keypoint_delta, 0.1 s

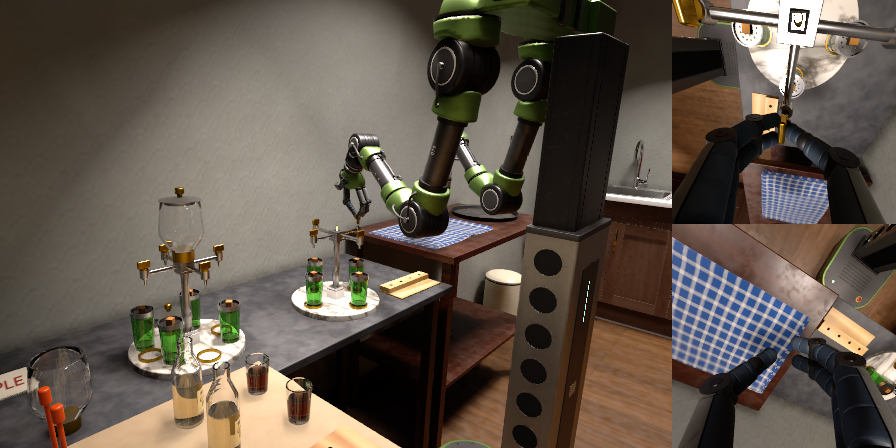R 432 273 1785, 0 100 0, -16 0 -99, 15, tips 0 -16 145, 12 16 147, -12 15 147. L 78 319 1485, 18 98 5, -72 10 69, 3, tips 0 9 145, 12 -12 146, -12 -12 146. Base. Camera 608, 0 23 97, 100 -2 0

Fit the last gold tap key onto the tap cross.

R500500500499500495501500504t500500500i500499500m500500500 L503503499500501499493502505t500492497i500508497m500508496 B500500500
